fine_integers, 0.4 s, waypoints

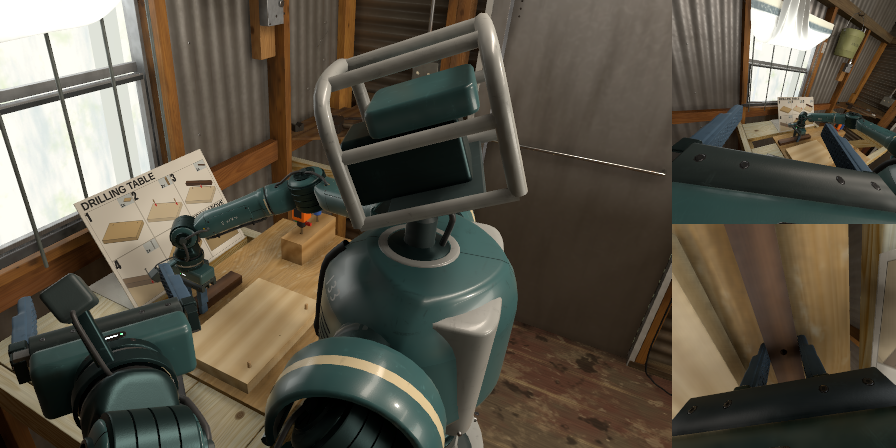R 575 -277 907, -1 0 -100, 97 -23 -1, 38. L 292 251 1405, 73 -68 -7, -68 -73 -1, 110. Base. Camera -23 541 1702, 25 -83 -50, -95 -30 3
57496,-27740,90708,-24601,-19413,81,3751,29203,25081,140465,18551,-7397,17385,11000,0,0,0

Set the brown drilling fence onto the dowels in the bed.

55230,-27618,94766,-24605,-19404,92,0,29205,25084,140462,18552,-7400,17384,11000,-2,-1,0
